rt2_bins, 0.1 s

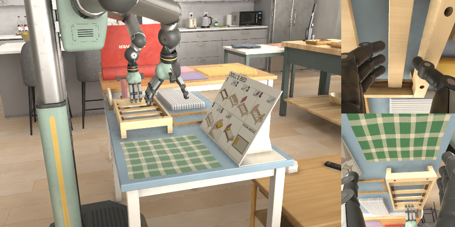R 314 -300 228, 1 26 -97, -100 1 0, 126, tips 0 -75 145, 23 74 147, 0 74 147, -23 74 147. L 280 238 94, 2 4 -100, 4 100 4, 42, tips 0 32 144, 23 -28 147, 0 -28 146, -23 -28 147. Base. Camera 15 -1417 534, 26 92 -31, 96 -28 -3

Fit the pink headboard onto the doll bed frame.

0 128 128 128 128 128 128 0 128 128 128 128 128 128 128 128 128 128 128 128 128 127 130 128 128 128 173 128 128 128 128 128 128 128 128 128 128 128 128 128 128 128
